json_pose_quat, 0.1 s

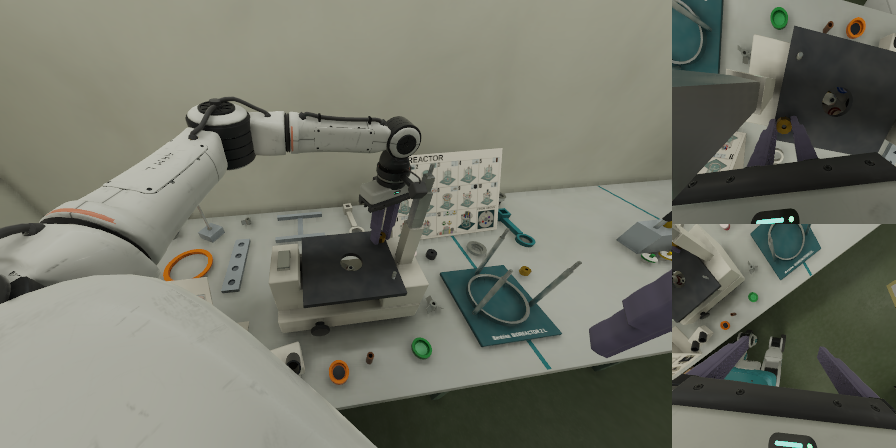R 336 -162 1161, 0 0 -100, 0 -100 0, 128. L 542 199 942, 0 0 -100, -90 43 0, 26. Base. Head 36 42. Camera 138 49 1360, 60 44 -67, 59 -81 0
{"right": {"position": [0.336, -0.162, 1.161], "rotation": [0.000, -1.000, 0.000, 0.000], "gripper": 0.128}, "left": {"position": [0.542, 0.199, 0.942], "rotation": [0.001, 0.533, -0.846, -0.002], "gripper": 0.026}, "base": [0.000, 0.000, 0.000], "head": [0.630, 0.734]}

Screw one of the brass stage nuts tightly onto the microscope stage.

{"left": {"rotation": [0.000, 0.329, -0.944, -0.002], "gripper": 0.020}}
